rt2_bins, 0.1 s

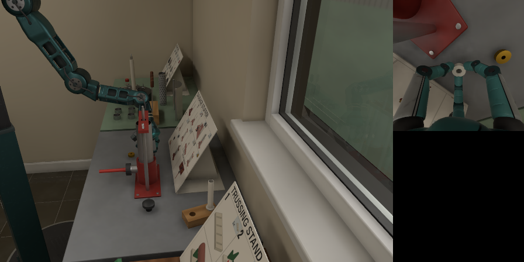R 400 -300 34, 1 -1 -100, 20 98 -1, 22, tips 0 -19 152, 18 10 152, -16 9 152. Base. Camera -221 -1378 766, 57 69 -45, 78 -63 1

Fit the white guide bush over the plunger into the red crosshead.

0 131 132 137 119 119 131 243 128 128 128 128 128 128 128 128 128 128 128 128
